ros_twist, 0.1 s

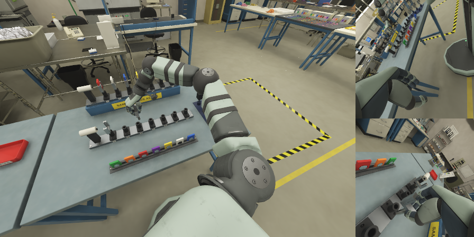R 574 -162 138, 0 -1 -100, 24 97 -1, 12, tips 13 26 104, 18 51 105, 3 50 104, -10 49 102. L 197 482 159, -8 9 -99, -61 79 12, 30, tips 13 -18 104, 17 -60 105, 3 -60 105, -11 -61 103. Base. Head -41 50. Camera 112 -49 602, 48 -42 -77, -66 -75 0

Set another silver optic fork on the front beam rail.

right_twist: {linear: {x: -0.015, y: 0.042, z: 0.002}, angular: {x: 0.10, y: -0.01, z: 0.09}}
right_gripper: {position: 0.000}
right_thumb: {thumb_x: 0.000, thumb_y: 0.000, thumb_z: 0.000}
right_index: {index_x: 0.000, index_y: 0.000, index_z: 0.000}
right_middle: {middle_x: 0.000, middle_y: 0.000, middle_z: 0.000}
right_ring: {ring_x: 0.000, ring_y: 0.000, ring_z: 0.000}
left_twist: {linear: {x: 0.000, y: 0.000, z: 0.000}, angular: {x: 0.00, y: 0.00, z: 0.00}}
left_gripper: {position: 0.029}
left_thumb: {thumb_x: 0.000, thumb_y: 0.000, thumb_z: 0.000}
left_index: {index_x: 0.000, index_y: 0.000, index_z: 0.000}
left_middle: {middle_x: 0.000, middle_y: 0.000, middle_z: 0.000}
left_ring: {ring_x: 0.000, ring_y: 0.000, ring_z: 0.000}
cmd_vel: {linear: {x: 0.000, y: 0.000}, angular: {z: 0.00}}
head: {pan: 0.00, tilt: 0.00}
